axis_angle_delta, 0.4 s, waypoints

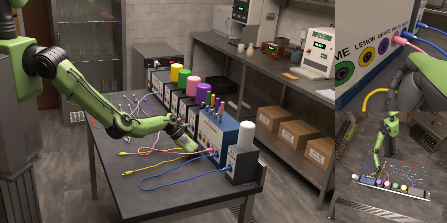R 417 -653 -4, 38 -22 -90, -52 -85 -1, 0, tips 18 37 106, 19 53 108, 6 44 66, -10 41 59. Base. Camera -873 -960 845, 85 30 -42, 35 -94 4

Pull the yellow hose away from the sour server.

position: -0.1 0.0 1.4; rotation: -0.96 0.29 -0.01 1.3; gripper: 0.0; thumb: 0.0 0.4 -0.2; index: 0.1 -0.4 -0.2; middle: 0.0 0.0 -0.1; ring: 0.0 0.2 -0.2
base: 0.0 0.0 0.0
